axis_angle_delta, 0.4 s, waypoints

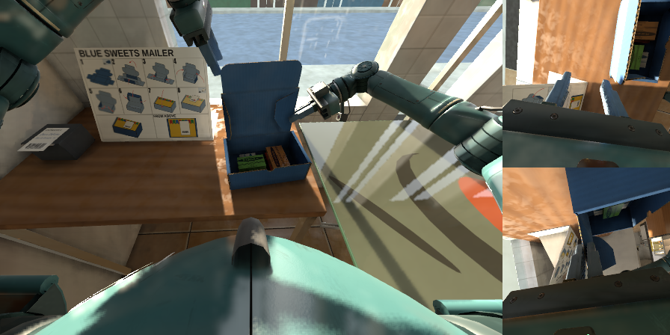R 565 -127 131, -11 85 -51, -99 -13 -1, 6. L 578 85 276, 26 -26 -93, -96 -4 -26, 50. Base. Head 0 49. Camera 108 0 416, 66 0 -75, 0 -100 0

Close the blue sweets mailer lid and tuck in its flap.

right position: -3.8 -1.6 0.1; rotation: 0.04 -0.02 -1.00 9.1; gripper: 0.7
left position: -0.1 -5.9 1.3; rotation: 1.00 0.02 0.06 7.5
base: 0.0 0.0 0.0
